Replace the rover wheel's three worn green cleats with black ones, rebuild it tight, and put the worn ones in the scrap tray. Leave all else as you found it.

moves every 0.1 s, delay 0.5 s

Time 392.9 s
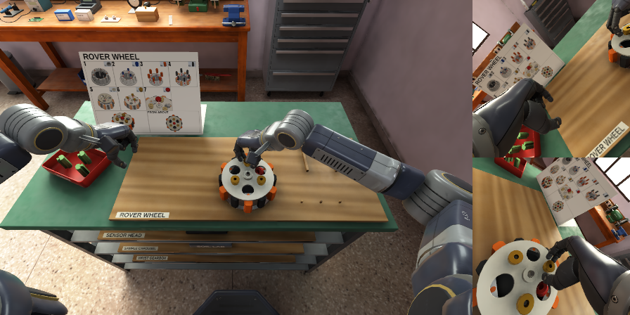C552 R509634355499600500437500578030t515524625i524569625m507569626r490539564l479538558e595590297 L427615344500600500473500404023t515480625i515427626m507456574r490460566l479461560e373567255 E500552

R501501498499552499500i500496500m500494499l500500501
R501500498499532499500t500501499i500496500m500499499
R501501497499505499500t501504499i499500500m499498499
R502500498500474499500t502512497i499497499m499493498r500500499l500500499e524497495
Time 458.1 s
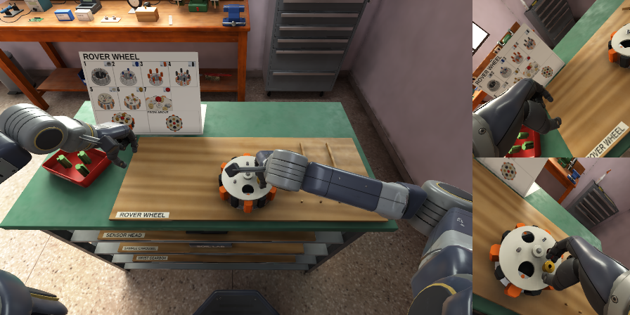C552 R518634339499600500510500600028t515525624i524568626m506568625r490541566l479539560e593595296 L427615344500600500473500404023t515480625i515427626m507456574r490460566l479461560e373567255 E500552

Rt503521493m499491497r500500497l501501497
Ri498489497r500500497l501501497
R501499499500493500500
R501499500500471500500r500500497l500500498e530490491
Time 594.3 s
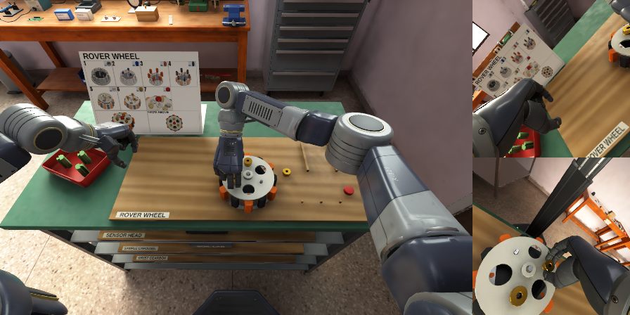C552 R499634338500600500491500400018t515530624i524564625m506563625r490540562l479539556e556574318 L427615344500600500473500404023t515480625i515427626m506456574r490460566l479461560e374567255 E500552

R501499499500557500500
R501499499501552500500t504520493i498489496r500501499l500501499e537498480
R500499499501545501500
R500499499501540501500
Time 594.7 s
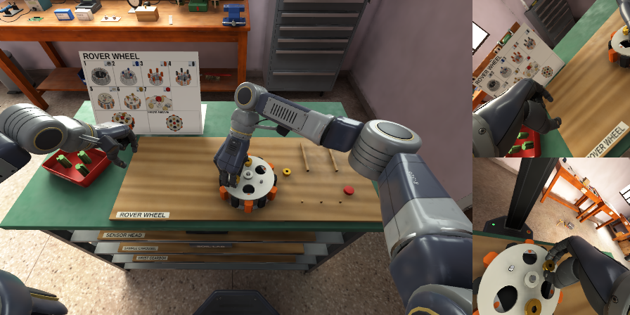C552 R499634338501600500441501419017t514531624i524564625m505563625r490540559l479540553e571577315 L427615344500600500473500404023t515480625i515427626m507456574r490460566l479461560e373567255 E500552

R501499499501538501500r499501499e511494494
R501499499500537500500
R500499499500536500500
R500499499500537500500
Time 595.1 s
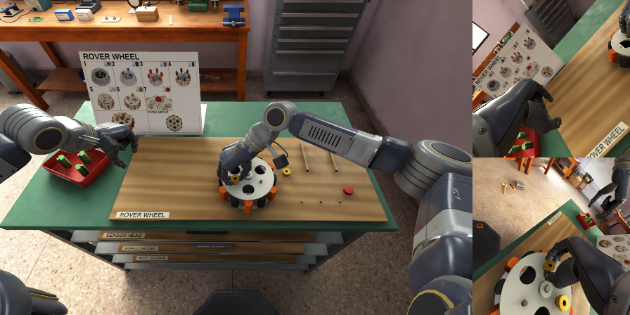C552 R499634338502600500401502490017t514531624i524564625m506563625r490541557l478541552e591579306 L427615344500600500473500404023t515480625i515427626m506456574r490460566l479461560e373567255 E500552

R500499499500541500500
R500499499501545500500
R500499500501550500500
R500499500500556500500e450521515
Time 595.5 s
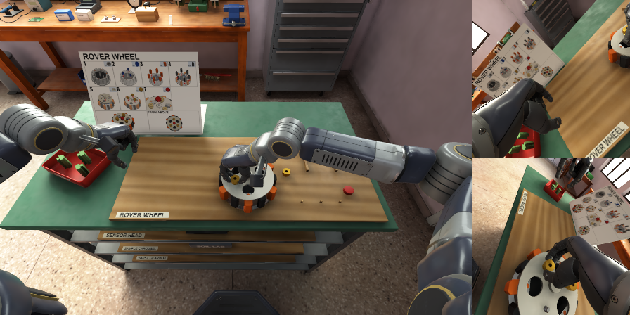C552 R499634338501600499412501547017t515531624i524564625m506563625r490542556l478541551e596577303 L427615344500600500473500404023t515480625i515427626m506456574r490460566l479461560e373567255 E500552

R500499500500559500500
R500499500500557499500t503518494i498491497m500493497e441514511
R501499500500537499500t501508498i499497499m500497499
R501499499500511499500t501500500i500501500m500501500
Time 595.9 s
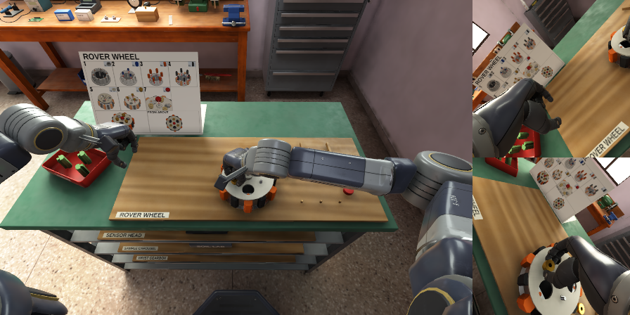C552 R499634338500600499455501589017t515531624i524564625m506562625r490543556l478541551e590585304 L427615344500600500473500404023t515480625i515427626m506456574r490460566l479461560e373567255 E500552

R501499500500481499500t501499500i500502500m500502500
R501499500500456500500t501498500i500503500m500503500e542487496
R501499499500445500500t501498500i500504500m500503500
R502500498499443499500i500502500e553480487
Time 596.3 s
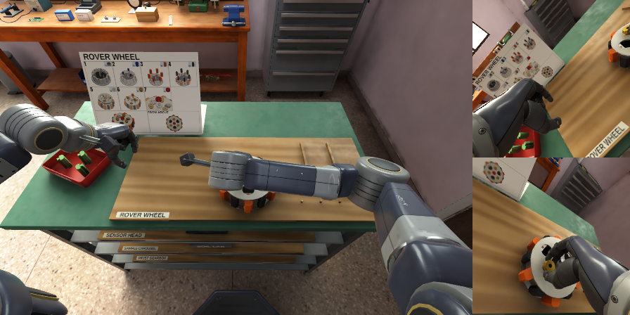C552 R499635338499600500537501593018t514530624i524563625m506562625r490543556l478541551e567594309 L427615344500600500473500404023t515480625i515427626m507456574r490460566l479461560e373567255 E500552

R502500498499445500500t500499499
R501500498500449501500t500499500i500501500m500502500r500499502l500499502e537474489
R501500499500454501500r500499504l501497503e525465497
R501499500499460501500r501497505l501498505
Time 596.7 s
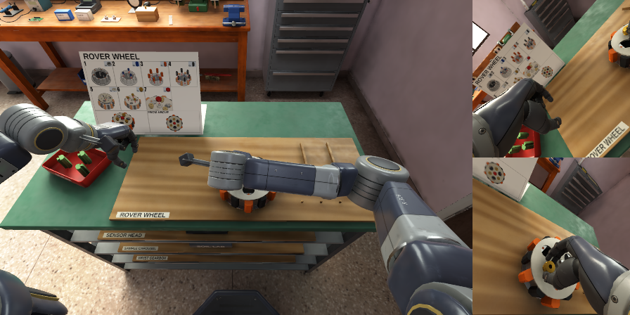C552 R499634339500600500506500600024t515526624i524566625m506565625r490543556l478541551e579590307 L427615344500600500473500404023t515480625i515427626m506456574r490460566l479461560e374567255 E500552

R501498500499464501500m501501500r500499506
R501499500500465501500
R500498500500465501500r500501503l500500502
R500499499499464501500r500500502
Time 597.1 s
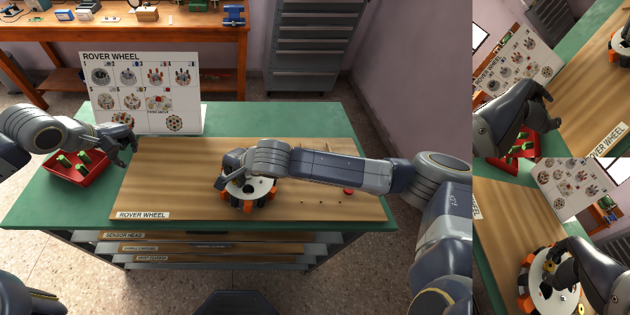C552 R499634338501600500439501579027t515525624i524567625m506567625r490542556l478541552e593582303 L427615344500600500473500404023t515480625i515427626m507456574r490460566l479461560e373567255 E500552

R500499500500463501500r500500502l500500502e481524505
R500500499500456501500e470524510
R501500498500447500500r500500501
R500500499500443500500l501500501
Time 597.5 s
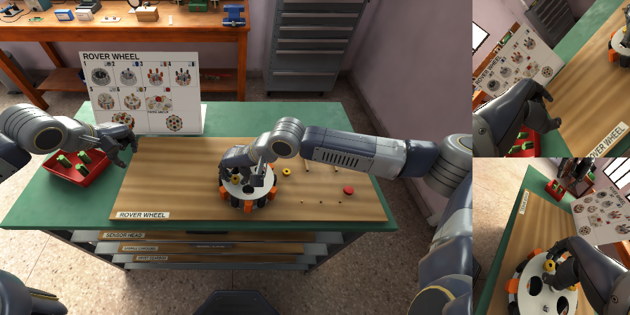C552 R500634338502600500406501533029t515525624i524568625m506569625r490540563l479539557e596573304 L427615344500600500473500404023t515480625i515427626m507456574r490460566l479461560e373567255 E500552

R500499500500442500500t500503500i500498500m500497500e444486525
R500499499501442500500t500505500i500497500m500495500
R501499499501445499500e443481515
R501499499500463499500t500505500i500497500m500495500
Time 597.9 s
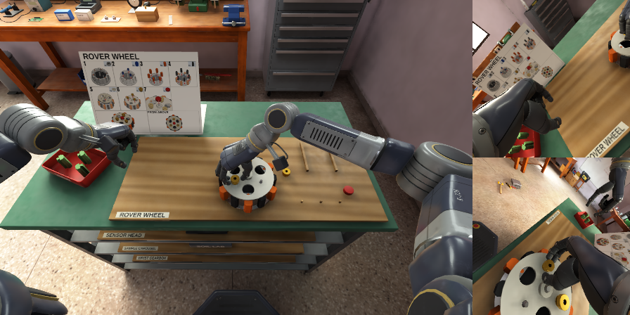C552 R499634338501600500403500475029t515525624i524568625m507569625r490540565l478539559e588581307 L427615344500600500473500404023t515480625i515427626m507456574r490460566l479461560e373567255 E500552

Rt500499500i500497501m500496500
R502500500501517499500i500497500m500499500
R502500500502544499500t499503499i500501500m500499500e541513492
R502500500501556499500t500512497i499498499m499495498r500500499l500500499e555514485
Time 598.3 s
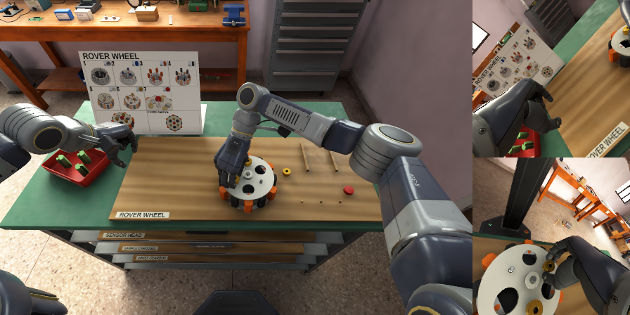C552 R499634338499600500457500410025t515527624i524567625m507566625r490540566l479539560e566577316 L427615344500600500473500404023t515480625i515427626m507456574r490460566l479461560e373566255 E500552

R502499500500559500500t501519495i499493498m499491497r500500497l500500497
R502499499500559500500t503524492i498489496m499488495e553512476
R501499499501557500500r500500497l501500497
R501499499501552500500i498488497r500500497l501501498e536501479
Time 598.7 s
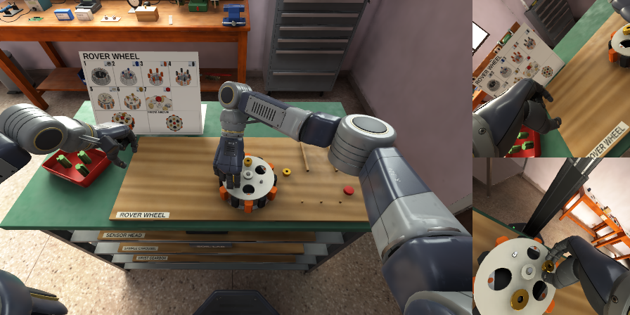C552 R499634338500600500468500405022t516527625i524564625m507564626r490540566l479539560e566577316 L427615344500600500473500404023t515480625i515427626m507456574r490460566l479461560e374567255 E500552

R501499499501546501500l501501498
R500499499501542501500i499489497r500500497l500500498
R500499499500540500500t504522493l500500498e510500493
R501499499500539500500i498489496r500501497l500500498
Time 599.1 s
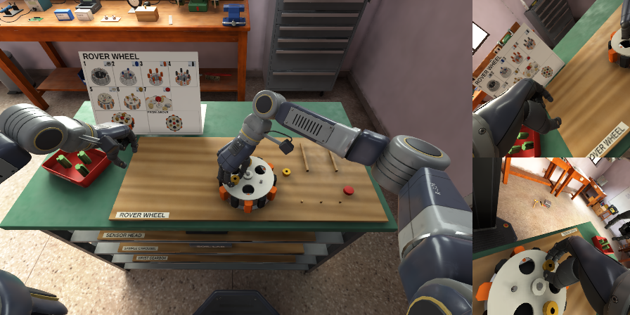C552 R499634338501600500411501454018t514531624i524564625m506563626r490540564l479539557e583581309 L427615344500600500473500404023t515480625i515427626m507456574r490460566l479461560e373567255 E500552

R500499499500539500500
R500499499500541500500r500501498l500501498
R500499499501545500500
R500499499501549500500t504522492r499501498
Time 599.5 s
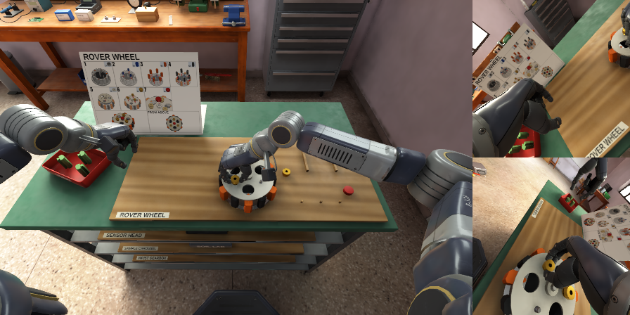C552 R499635338501600500403501524017t514531624i524564625m506562625r490540561l479540555e595581302 L427615344500600500473500404023t515480625i515427626m507456574r490460566l479461560e373567255 E500552

R500499500500554500500e454519515
R500499500500558499500
R500499500500559499500e439514513
R500499500501547499500t503513496i499494498m500494497r500501500
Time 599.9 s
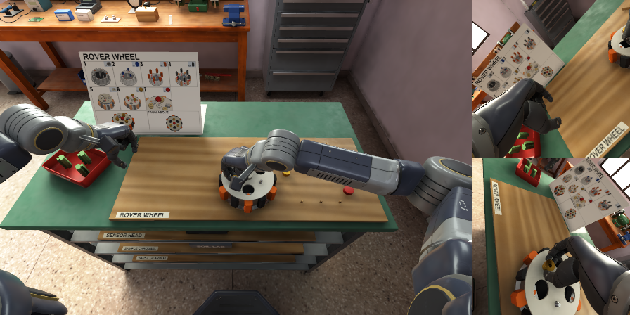C552 R499635338500600499434501575017t514530624i523564625m506562625r490541558l479540552e594586301 L427615344500600500473500404023t515480625i515427626m507456574r490460566l479461560e373567255 E500552

R501499499501522499500t500501500i500499500m500499500r501500500
R501499500500493499500t501499500i500502500m500502500r500499500
R501499500499465499500t501498500i500503500m500503500r500499500e534490498
R501499499499448500500t501498500i500504500m500504500
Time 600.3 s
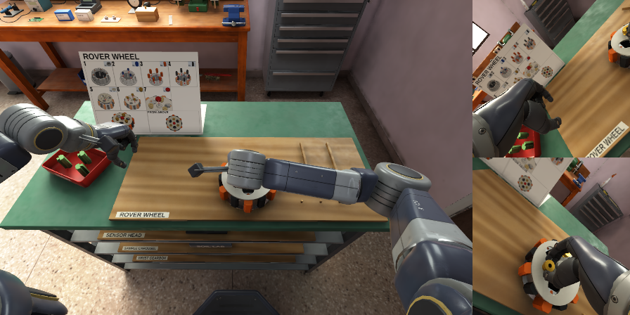C552 R499634338499600499508501600018t514530624i523563625m506562625r490542556l478541551e575595306 L427615344500600500473500404023t515480625i515427626m507456574r490460566l479461560e373567255 E500552

R502500498500442500500t500497500i500504501m500505500r500500502l500499502e556482488
R502500498500443500500r500500504l500499503
R501500498500449500500i500501500r500499503
R500500498500454501500r500499506l501499505e529469496
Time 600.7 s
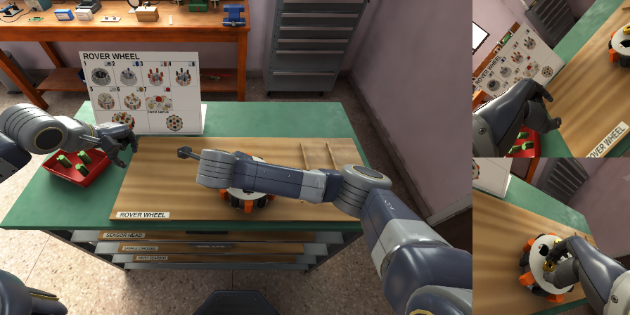C552 R499634339500600500534500594022t514527625i523564625m506563626r490541556l478541551e570596307 L427615344500600500473500404023t515480625i515427626m507456574r490460566l479461560e374567255 E500552

R501500499499457501500t501500500
R502499500499461501500r500500504l501500504
R501498500500462501500r500500502l500500502
R500498500500462501500r500500502l500500502
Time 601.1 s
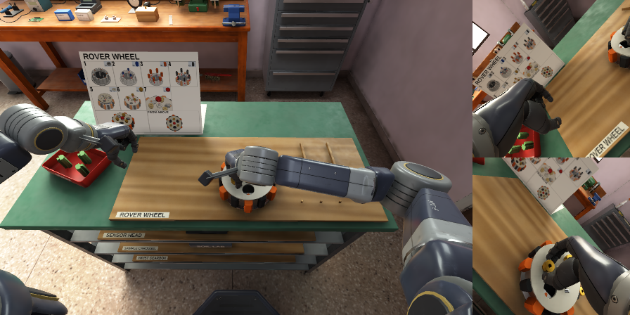C552 R499635338501600499462501592029t515524625i523569626m506568625r490541558l478540553e587590303 L427615344500600500473500404023t515480625i515427626m507456574r490460566l479461560e373567255 E500552

R500499500500462501500
R500500499499461501500
R500499499499456500500
R500499499500449500500e463498521
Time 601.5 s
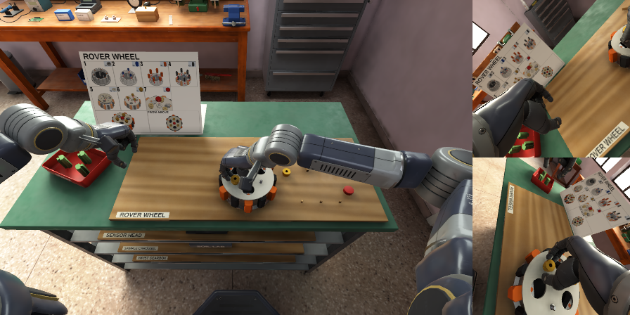C552 R499635338501600499413502550030t515524625i523568625m506569626r490540564l479539558e596579302 L427615344500600500473500404023t515480625i515427626m507456574r490460566l479461560e373567255 E500552

R500500499500445501500
R501500500500443500500t499502500m500499500e446489523
R501500499501442500500t499506500i500495500m500495500
R501499499501442500500e440483516
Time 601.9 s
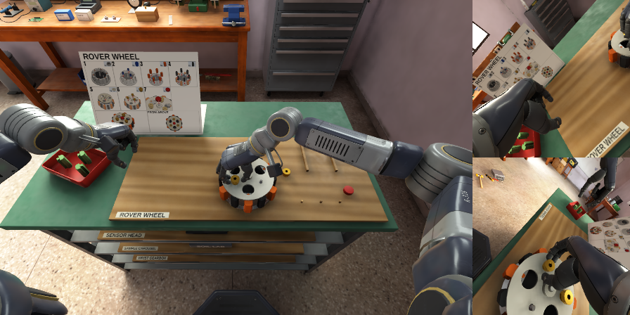C552 R499635338501600500400501494030t515524625i523568625m506569626r490540566l479539560e592580305 L427615344500600500473500404023t515480625i515427626m507456574r490460566l479461560e373567255 E500552

R501498499500457499500t500506500i500495500m500495500
R501498499500481499500t500502500i500499500m500499500
Rt500511497i500496499m500496498r500500499l500500499
Rt501519493i499492497m500493496r500500497l501500497
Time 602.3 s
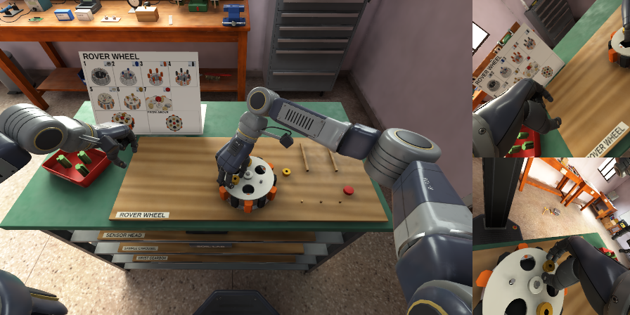C552 R499635338500600500436500423029t515525625i523568625m506569626r490540566l479539560e573578314 L427615344500600500473500404023t515480625i515427626m507456574r490460566l479461560e373567255 E500552

Rt500517494i499493498m500493497
Rt501517494r500500497
R501499499t501517494i499493498m500492497r500500497l501500497
R501499499501515500500t500515495i499494498m500493497
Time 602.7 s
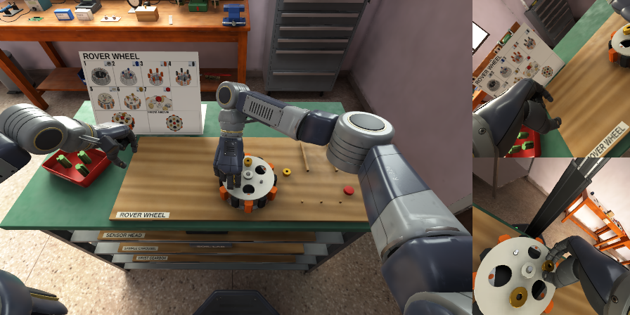C552 R499634338500600499491499400021t516528625i524565626m506564626r490540566l479539560e556573318 L427615344500600500473500404023t515480625i515427626m507456574r490460566l479461560e374567255 E500552

R501500498501539500500t500513496i499495498m500494498r500500497e538509494
R501500498501554500500t500512497r500500497l500500498
R501499499500558500500t501512497i499496499m500495499l500500498e555514482
R501499499500558501500m500495498r500501498
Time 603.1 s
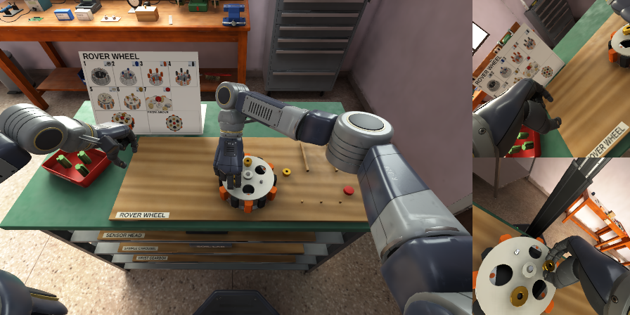C552 R499634338500600500491500400018t516530624i524563625m506564625r490540563l479539557e556573318 L427615344500600500473500404023t515480625i515427626m507456574r490460566l479461560e373567255 E500552

R501500499500557501500t502513496r500501498l500501498e548508476
R500499499500552501500
R500499499500545500500e527493486
R500499499500541500500m500494498r499501499l500501499
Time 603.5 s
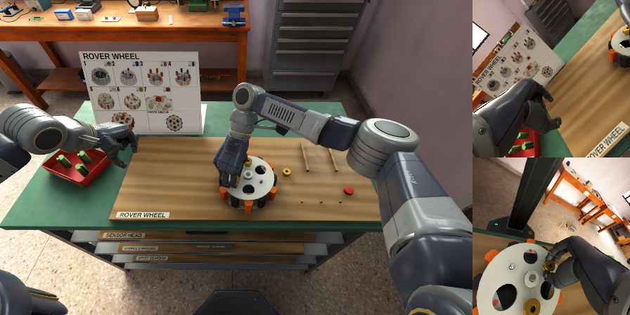C552 R499635338501600501445501417019t515530624i524563625m506564625r490540560l479539554e570577315 L427615344500600500473500404023t515480625i515427626m506456574r490460566l479461560e373567255 E500552

R500499499500539500500e512495493
R500500499500537500500
R500500499500536500500t502512497r500502499l500501500
R500500499500537500500
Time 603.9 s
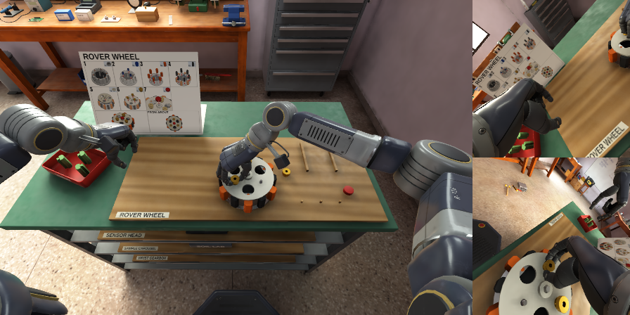C552 R499635338501600500401501486019t515530624i524564625m506564625r491541557l479540552e590580306 L426615344500600500473500404023t515480625i515427626m507456574r490460566l479461560e373567255 E500552

R500500499500541500500
R500499500500546500500
R500499500500551499500e462523513
R500500500500556499500
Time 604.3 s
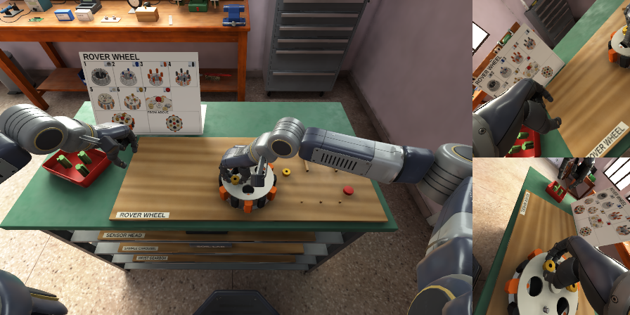C552 R499635338501600499410501544019t515530624i524563625m506564625r490541556l478541551e596577303 L427615344500600500473500404023t515480625i515427626m506456574r490460566l479461560e373567255 E500552

R500500500500559499500e442519515
R501499500500559499500t502512497m500496499
R501499499500540498500t501505499i500499500m500498500
R501500499500514498500t501500500i500501500m500501500
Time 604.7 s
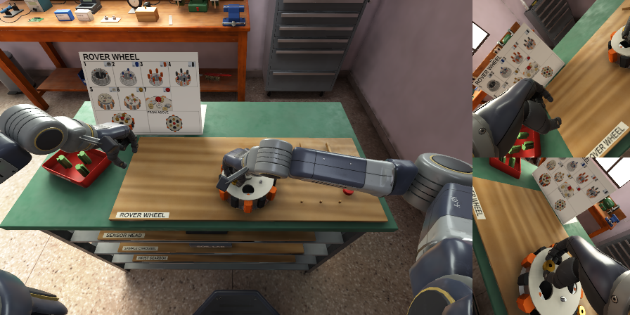C552 R499635338499600499452501588019t514530624i524563625m506564625r490543556l478542551e590586303 L427615344500600500473500404023t515480625i515427626m506456574r490460566l479461560e373567255 E500552

R502500499500484499500t501498500i500502500m500501500e514492501
R502500499499459499500t501497500i500503500m500503500
R502500499499446499500t500497500i500504500m500503500e554483492
R502500498500442500500
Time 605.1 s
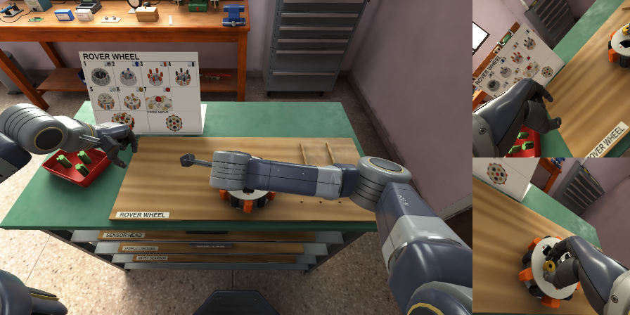C552 R499635339498600500536501593019t514529624i523563625m506564625r490543556l478542551e568594309 L427615344500600500473500404023t515480625i515427626m507456574r490460566l479461560e373567255 E500552

R502500498500445500500t500499500i500501500e549479485
R502500498500449500500i500501500r500499504l500499503
R502500499499453500500e526465497
R501499500499459500500r500498507l501498506
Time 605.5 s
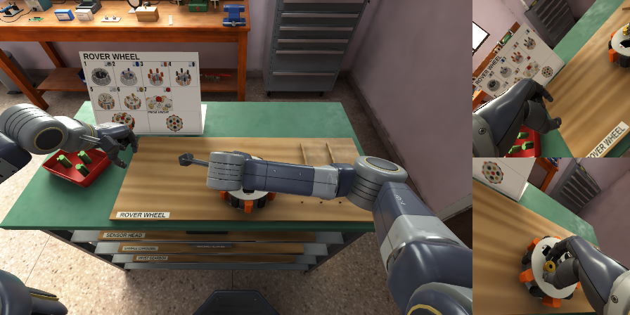C552 R499635339499600500519500598024t515527625i524565625m506566625r490543556l478542551e572593308 L427615344500600500473500404023t515480625i515427626m507456574r490460566l479461560e374567255 E500552

R501499501500464501500i500501501l500499503
R501499501500465501500t501500500r500501503l500500503
R501499501500465501500i500501500r500500502l500500502
R500499500499465501500m500501500r500500502
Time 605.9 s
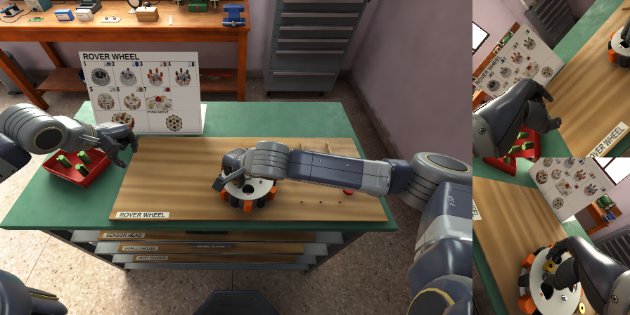C552 R499635338501600500441501580028t514525625i524567625m506568625r490543556l478542551e592583303 L426615344500600500473500404023t515480625i515427626m507456574r490460566l479461560e373567255 E500552

R500499499500464500500e482521505
R501500499500456500500r500499501l501500501e471523510
R501501499500447500500r500499501
R500500499500443500500
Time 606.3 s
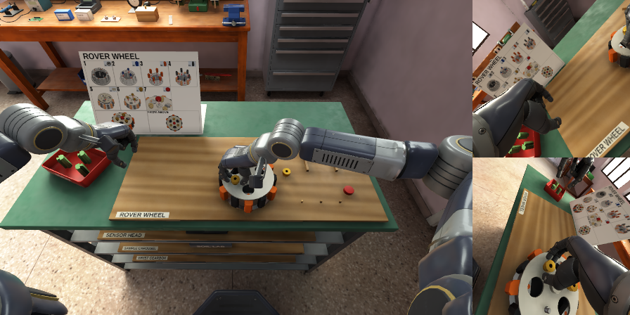C552 R499635338501600500406501534029t514525625i524569626m506568625r490541563l478540557e596573304 L427615344500600500473500404023t515480625i515427626m507456574r490460566l479461560e373567255 E500552

R500499499500443500500t500503500i500498500m500497500l500499501e446485524
R501499499500442500500t500505500i500496500m500495500
R501499499501444499500i500496500m500495500
R501499499501461499500t500505500i500496500m500495500e460487508
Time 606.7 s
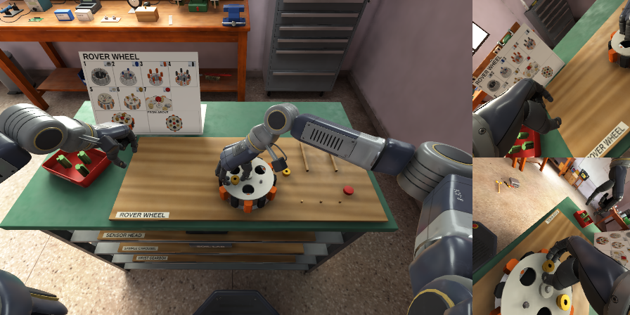C552 R499635339501600500403501476029t515525625i524569625m506569625r490541565l478540558e588581307 L427615344500600500473500404023t515480625i515427626m507456574r490460566l479461560e373567255 E500552

R501499499500483499500t499500500i500496500m500496500
R501499499501514499500t498502499i500501500m500499499
R502500499501542499500t499507498i500499500m500498499r500500499l500500499e539511493
R502500500500555500500t500513497i499497499m500496498r500500497l501500497
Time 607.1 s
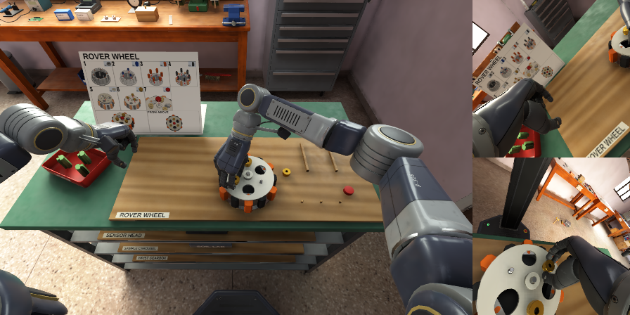C552 R499635338499600500455500410025t515527625i524567625m506567626r490540566l479539560e566577316 L427615344500600500473500404023t515480625i515427626m507456574r490460566l479461560e373567255 E500552

R502499499500558500500t502515496i499494498m500494498e555515480
R501499499500558500500t504513497i499494498r500500497l501501497
R501499498500557500500i499493498m500493498r500500497l501501497e547507476
R501499498501552500500
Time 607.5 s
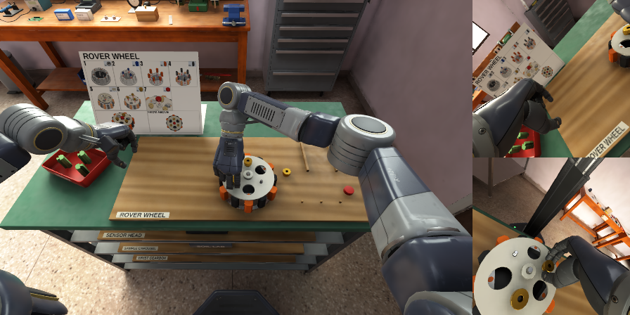C552 R499635338500600500479500402022t516527625i524564625m506563626r490540566l479539560e559575318 L427615344500600500473500404023t515480625i515427626m507456574r490460566l479461560e374567255 E500552

R501499498501545500500t504513496r500500497l500500498
R500499498500542501500i499493498r500500497l500500498
R500499498500540501500e512500491
R500499498501538500500r500501498l500501498
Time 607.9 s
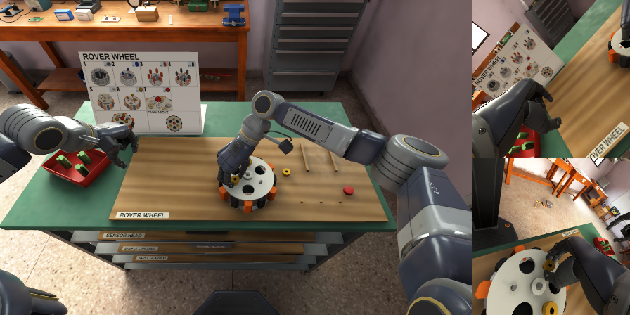C552 R499635338501600500412501452018t514530624i524565625m506563625r490540563l479539557e582582309 L427615344500600500473500404023t515480625i515427626m506456574r490460566l479461560e373567255 E500552

R500499498501538499500
R500499498500541500500
R499499498501544500500t504513496r499501499l500501499
R499499498501548500500
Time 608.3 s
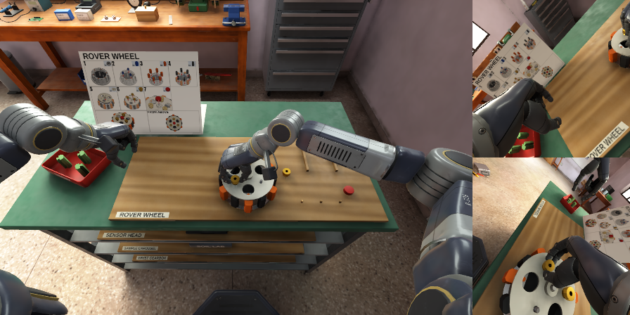C552 R499635338501600499404501529018t515530624i524564625m506562625r491540559l479540553e596581301 L427615344500600500473500404023t515480625i515427626m507456574r490460566l479461560e373566255 E500552

R499499499501553500500e455521514
R499499499501557499500t505513496r500502499
R499498500501559499500e439514514
R499498500501552499500t504509498i499496499m500496498r500501500
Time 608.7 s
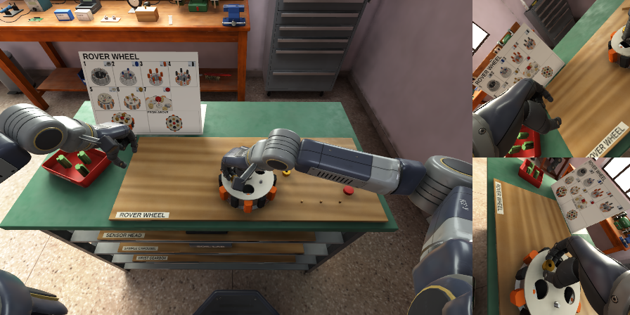C552 R499635338500600498438501578018t515530624i524564625m506562625r491541557l479541552e592588301 L427615344500600500473500404023t515480625i515427626m506456574r490460566l479461560e373567255 E500552

R499498499501527499500t503502500i499500500m500499500r500499500
R500499499501499499500t504499500i500503500m500501500
R500499500500472500500t504498500i500504500m500501499r500499500e527492499
R500499500500453500500t504497500i501504500m500503499
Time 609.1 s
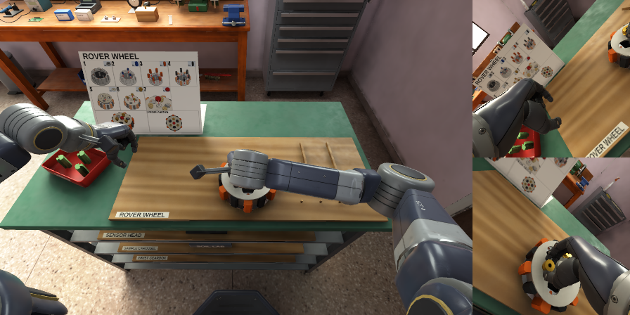C552 R499635338499600499503501600018t514530624i524564625m506562625r490542556l478542551e576595305 L426614344500600500473500404023t515480625i515427626m507456574r490460566l479461560e373566255 E500552

R501499499500445500500t502497500m500503500e554484490
R501499498501449500500t501501500i500497500m500500501r500499510l501498509
R502499499501468501500t500501500m500499500
R501499500500487501500t500501500m500500499
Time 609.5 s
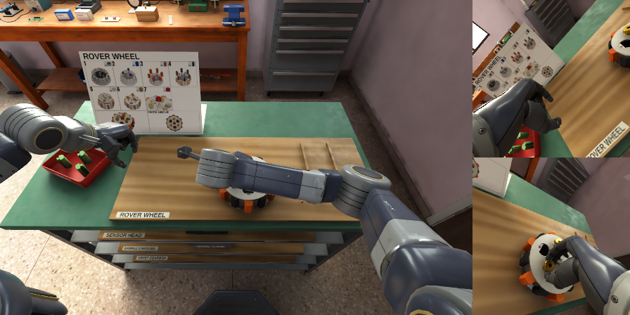C552 R499635338500600500543501590020t511528624i523564625m506564626r490542556l478542551e565598307 L427615344500600500473500404023t515480625i515427626m507456574r490460566l479461560e374567255 E500552

R500499500500496500500t500499500i500496500
Rt500501500i500501500m500499500
Rt501506499i499499500m500496500r500500499l500500499
Rt501511498i499498499m500494499r500500497l500500497
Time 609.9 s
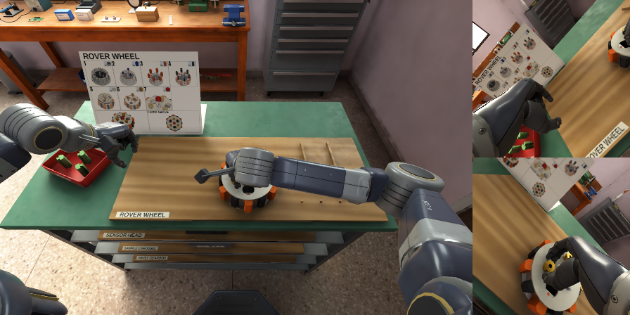C552 R499635338500600499471501596026t515525624i524567625m506567626r490541558l479541553e585592303 L427615344500600500473500404023t515480625i515427626m507456574r490460566l479461560e373567255 E500552

Rt501512497i499496499m500495498
Rt501512497r500500497l501500497
Rt501512497i500495499m500494498r500500497l501500498
Rt501513497l501500498
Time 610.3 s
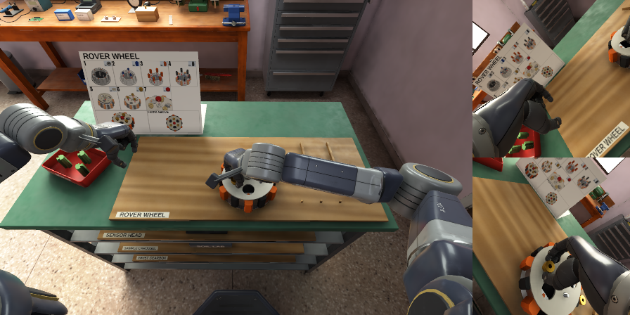C552 R499634338500600499459501591024t515526624i524563625m506566625r490540566l479539560e588591302 L427615344500600500473500404023t515480625i515427626m507456574r490460566l479461560e373567255 E500552

R501499499500509500500t502521493i499491497m499490496r500500497l500500498e493501503
R501499499500521500500t502526491i498489496m499489495l500500498
R501500499500528500500m499488495r500500497l500500498
R501499499500530500500t504523492i498490497r500501497l500501498e472508509
